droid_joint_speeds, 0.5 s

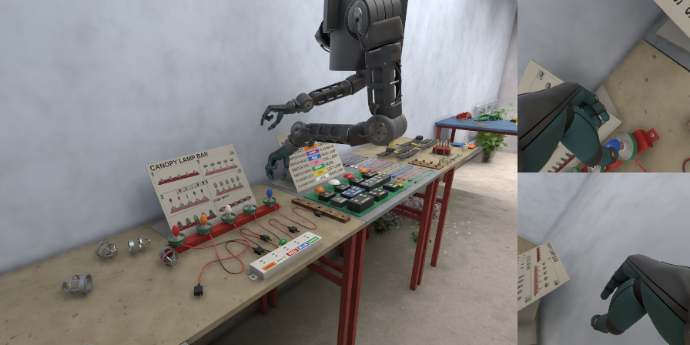R joints -59 23 7 134 -4 -2 22, 318 -273 327, 57 10 -81, 80 15 58, 16, tips 15 25 125, 15 69 126, 7 44 74, -10 40 66. L joints -14 5 -52 97 -33 -56 10, 292 -48 145, 19 30 -93, -72 69 8, 42, tips 15 -18 124, 24 -75 125, 6 -75 125, -10 -41 66. Torso joints 671. Base. Camera 419 1184 588, -4 -95 -32, -100 5 -2

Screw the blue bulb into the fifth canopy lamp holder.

[0.00, 0.00, 0.00, 0.00, 0.00, 0.00, 0.00, 0.83, 0.000, 0.000, 0.000, 0.000, 0.000, 0.000, 0.000, 0.000, 0.000, 0.000, 0.000, 0.000, 0.30, 0.13, 0.03, -0.03, 0.52, -0.31, 0.87, 0.56, 0.000, 0.000, 0.000, 0.000, 0.000, 0.000, 0.000, 0.000, 0.000, 0.000, 0.000, 0.000, -0.001, 0.000, 0.000, 0.000]
